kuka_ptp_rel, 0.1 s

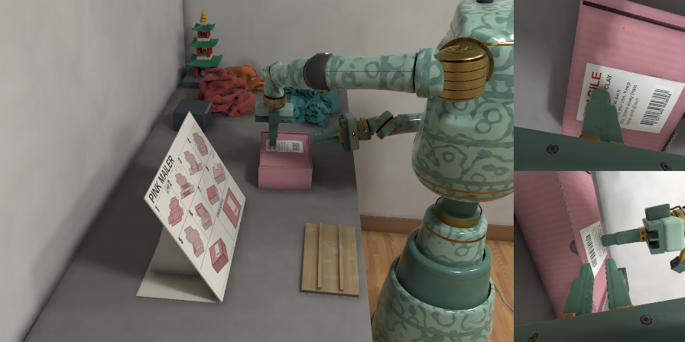R joints 1 17 -41 107 -26 -22 -40, 442 -15 899, 84 50 -20, 18 9 98, 16. L joints 86 2 -112 49 120 -80 5, 564 48 887, 0 1 -100, -91 -42 -1, 0. Torso joints 380. Base. Camera -52 1425 1659, 38 -78 -50, -89 -45 2

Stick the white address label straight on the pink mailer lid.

R: PTP_REL {A1 -1.11, A2 2.18, A3 -0.22, A4 4.17, A5 1.85, A6 -2.54, A7 0.07}
L: PTP_REL {A1 0.77, A2 0.45, A3 -0.23, A4 2.75, A5 -0.26, A6 0.09, A7 2.16}
L: GRIP(28.0)
